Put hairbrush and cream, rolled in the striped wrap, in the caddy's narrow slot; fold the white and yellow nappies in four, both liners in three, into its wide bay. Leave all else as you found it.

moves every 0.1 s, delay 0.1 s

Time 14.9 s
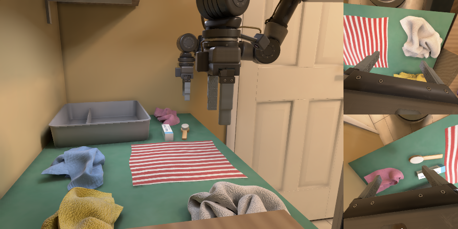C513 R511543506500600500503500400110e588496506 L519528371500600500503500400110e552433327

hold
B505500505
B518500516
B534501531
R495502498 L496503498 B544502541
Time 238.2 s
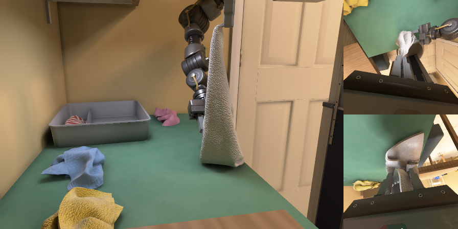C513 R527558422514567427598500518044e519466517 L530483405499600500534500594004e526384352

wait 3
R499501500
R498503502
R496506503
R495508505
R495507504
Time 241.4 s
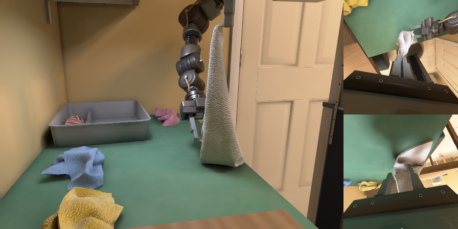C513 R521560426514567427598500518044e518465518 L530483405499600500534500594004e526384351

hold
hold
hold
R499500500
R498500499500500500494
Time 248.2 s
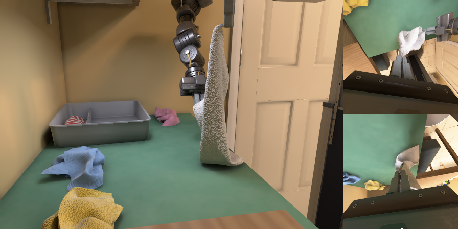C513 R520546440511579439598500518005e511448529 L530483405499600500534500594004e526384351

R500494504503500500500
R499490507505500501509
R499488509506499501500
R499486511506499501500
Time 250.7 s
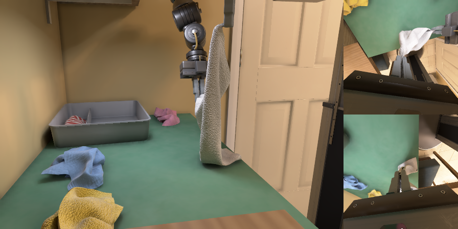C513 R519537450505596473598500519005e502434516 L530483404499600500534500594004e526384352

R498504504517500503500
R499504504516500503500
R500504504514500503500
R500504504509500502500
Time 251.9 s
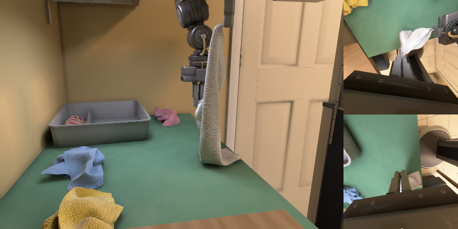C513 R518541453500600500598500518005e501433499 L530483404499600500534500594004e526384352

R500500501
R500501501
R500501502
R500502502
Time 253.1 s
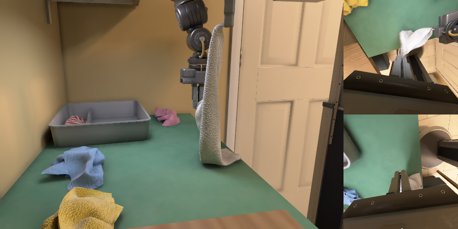C513 R518543455500600500598500519005e502435500 L530483404499600500534500594004e526384351

R500502502
R500501502
hold
hold
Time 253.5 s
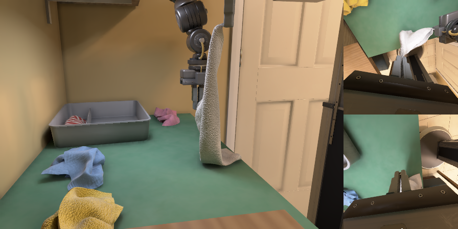C513 R518543455500600500598500518005e502435501 L530483405499600500534500594004e526384351

R500500500
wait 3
R500501501
R500502501
R500502502501500501500
R500502502e502507504
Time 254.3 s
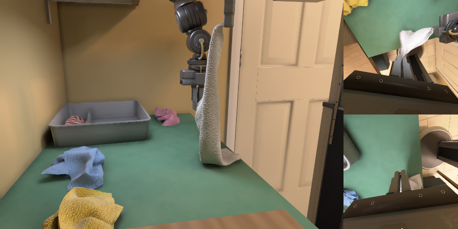C513 R518544456500600500598500518005e502436501 L530483405499600500534500594004e526384351

R500502502e503510507
R499503503500501500500e502507507
Re501503503
R499502502
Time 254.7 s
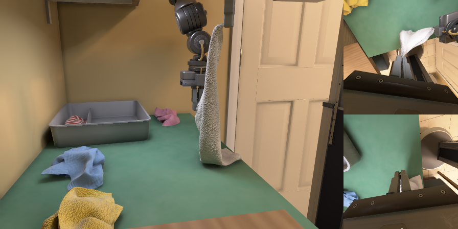C513 R517545457499600501598500518005e503438503 L530483404499600500534500594004e526384351

hold
hold
hold
hold
R501501501
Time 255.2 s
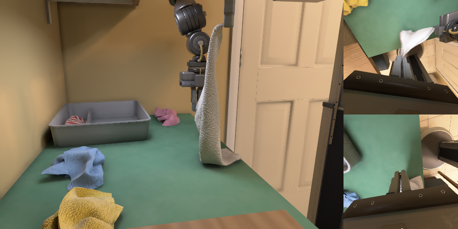C513 R517545457499600500598501518005e503439504 L530483404499600500534500594004e526384351

hold
R500502501
R500502501
R500502502
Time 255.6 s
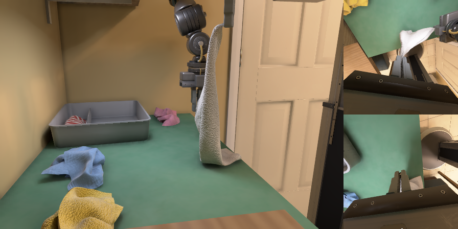C513 R517546457499600500598500518005e503439504 L530483405499600500534500594004e526384351

R500502502500499500500
R499502502
R500502502
R500502502
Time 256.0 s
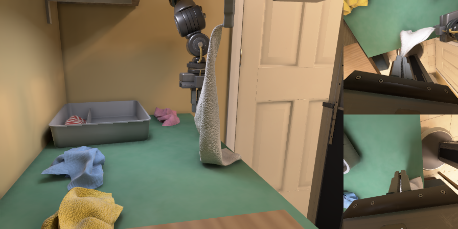C513 R517546458500600500598500519005e503439504 L530483405499600500534500594004e526384351

hold
hold
L500499500500499500500
hold
hold
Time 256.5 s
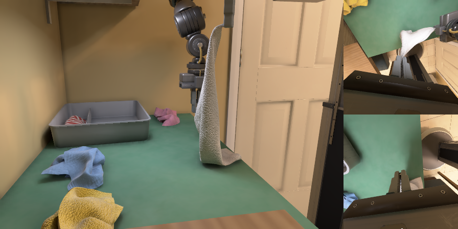C513 R517547458500600500598500519005e503439505 L530483405500600500533500594004e526384351

hold
R500501501500500499500 L501499500500500500500
hold
R500502502
R499503502 L500499499
R499503503
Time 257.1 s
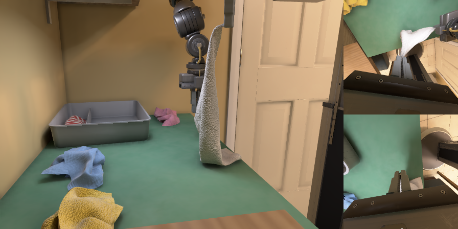C513 R517547458501600500598499519005e503440505 L530483405500600500533500594004e526384352

R499503503
R500503503
hold
R500502502
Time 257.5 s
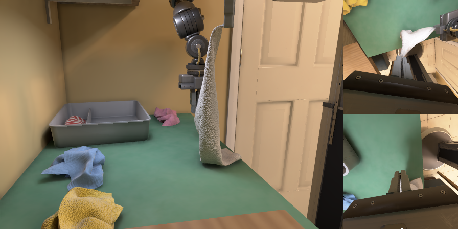C513 R517548459501600500598499519005e503440506 L530483405500600500533500594004e526384351

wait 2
R499502502
hold
R499503503
R500504504
R499504504
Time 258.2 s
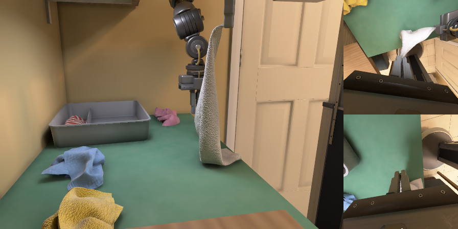C513 R517548459501600499598499519005e503440506 L530483405500600500533500594004e526384351

R499504504
hold
R500504504
R500503503501501501500
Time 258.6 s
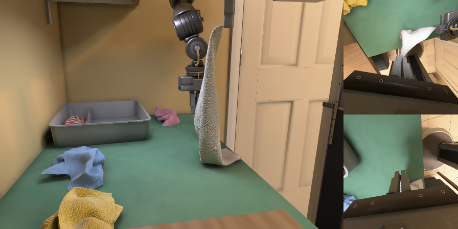C513 R516549460501600499598500519005e504441507 L530483405500600500533500594004e526384351

R500503503
hold
hold
R500500500500500500497
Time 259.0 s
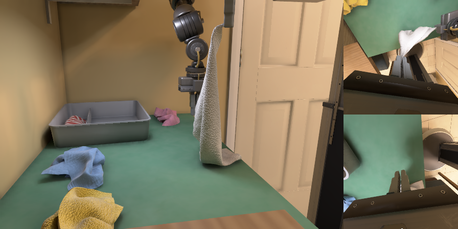C513 R516550461500600500598500518004e504441507 L530483404500600500533500594004e526384351

hold
hold
hold
hold
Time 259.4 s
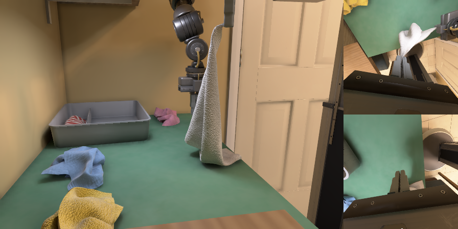C513 R516550461500600500598500518002e504441507 L530483404500600500533500594004e526384351

hold
R501500500500500500509
hold
hold
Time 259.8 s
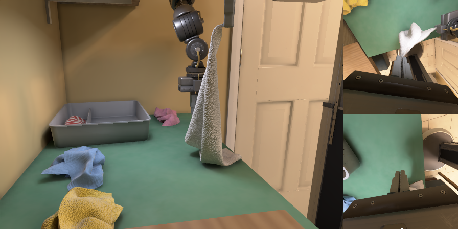C513 R516550461500600500598500518003e504441507 L530483405500600500533500594004e526384351

R500500500500500500509
hold
R500500500500500500509
hold
R500499500500500500490
R500494501 L501499498500502500500
R501487502 L501499495500504500500
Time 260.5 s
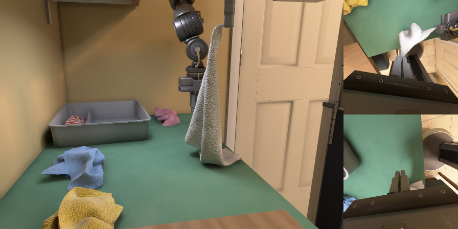C513 R516550461500600500598500518003e504441507 L530483404500600500533500594004e526384351

R501478504 L502499491500508500500
R501472504e493477505 L503499488500510500500
R501469505 L503499487500511500500
R502468505 L503499486500511500500
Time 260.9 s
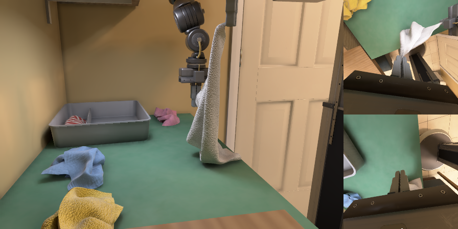C513 R517541462499600500598500518002e502436509 L530482401500600500544500590004e527384348

R502468505500499499500 L504499486500512500500
R501468505 L504499487500512500500
R501468505 L503499487500512500500
R502468504 L503499487500512499500e506496488
